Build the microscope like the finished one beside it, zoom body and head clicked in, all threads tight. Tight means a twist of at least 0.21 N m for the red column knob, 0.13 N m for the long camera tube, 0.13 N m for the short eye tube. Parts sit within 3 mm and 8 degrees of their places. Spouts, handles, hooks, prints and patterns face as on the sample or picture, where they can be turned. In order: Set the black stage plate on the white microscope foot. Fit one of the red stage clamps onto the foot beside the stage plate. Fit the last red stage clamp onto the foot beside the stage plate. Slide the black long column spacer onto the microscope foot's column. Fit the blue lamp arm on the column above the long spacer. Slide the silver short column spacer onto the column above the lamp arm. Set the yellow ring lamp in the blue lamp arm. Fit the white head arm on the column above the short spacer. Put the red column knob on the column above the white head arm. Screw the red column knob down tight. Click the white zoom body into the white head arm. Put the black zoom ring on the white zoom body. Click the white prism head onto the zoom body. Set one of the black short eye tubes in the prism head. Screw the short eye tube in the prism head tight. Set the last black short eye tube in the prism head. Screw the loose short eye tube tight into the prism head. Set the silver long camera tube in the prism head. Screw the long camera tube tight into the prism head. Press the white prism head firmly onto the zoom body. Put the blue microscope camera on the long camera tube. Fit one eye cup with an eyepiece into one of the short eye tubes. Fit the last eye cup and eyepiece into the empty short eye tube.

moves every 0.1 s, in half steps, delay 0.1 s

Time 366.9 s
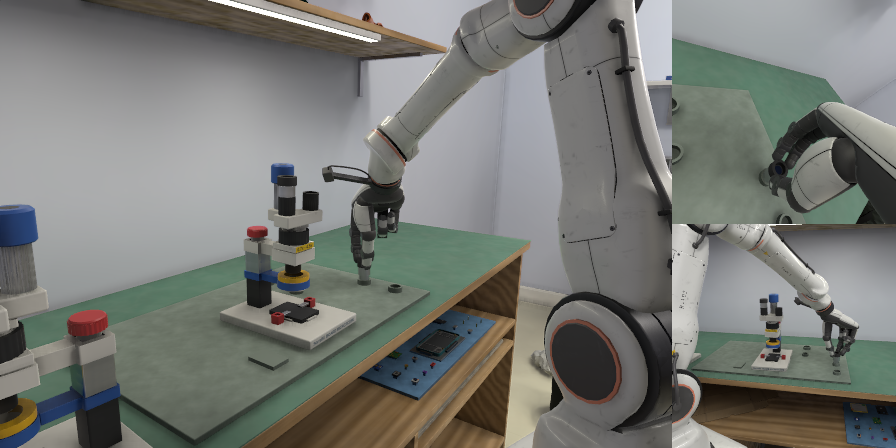C513 R516571502500600506492494600020t521547675i535588677m508588677r486561580l468560572e558468377

R501408498
R498410493
R489412477
R480414461500500500500
R473418446
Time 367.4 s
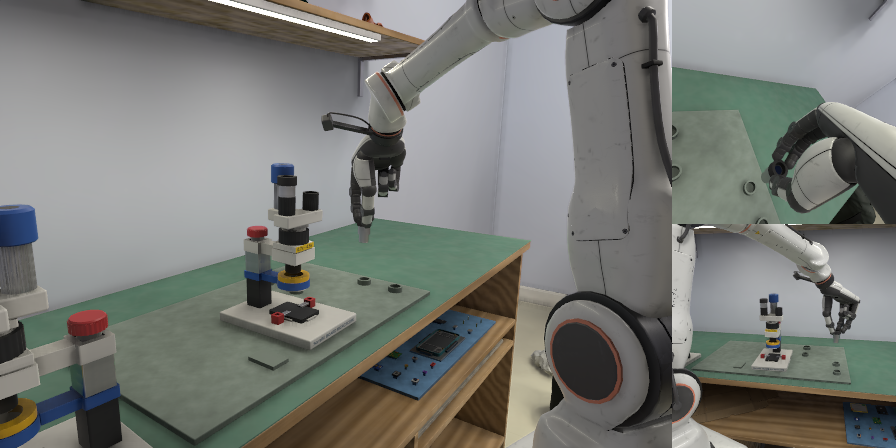C513 R515547500499600506492494600020t521547675i535588677m508588677r486561580l468560572e561466369

R468424435500502500500
R466428430502502501500
R462430427
R461432424499500502500
R461434424m500483493
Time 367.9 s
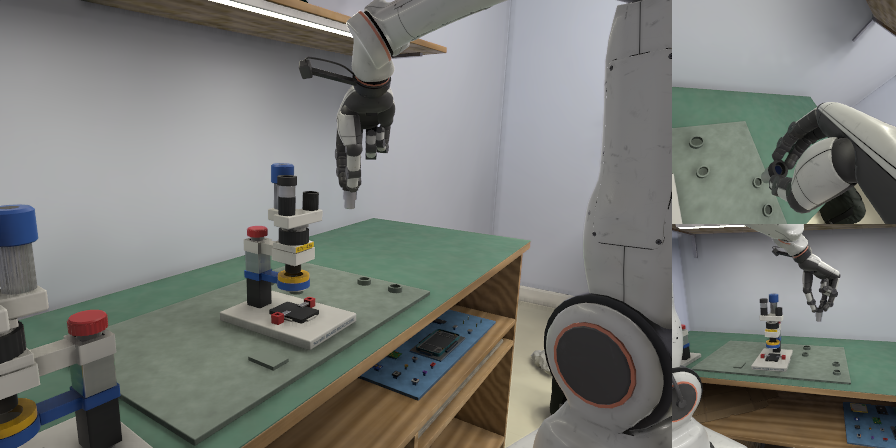C513 R506526482499600508494492599020t521547675i535588677m508588677r486561580l469560572e566464356

R460440422499502502500
R457448419
R457464419
R460478422499500502500
R468494440
